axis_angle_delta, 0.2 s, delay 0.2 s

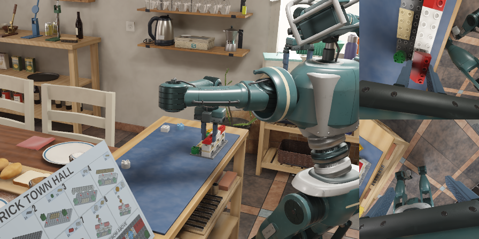R 323 -141 317, 0 0 -100, 0 -100 0, 110. L 292 287 85, -1 -1 -100, -78 -63 1, 31. Base. Camera -1013 1104 722, 83 -44 -35, -46 -89 2

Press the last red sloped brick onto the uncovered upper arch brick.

right position: 0.0 0.0 0.0
left position: 0.8 -0.2 -0.5; gripper: 0.0
base: 0.0 0.0 0.0
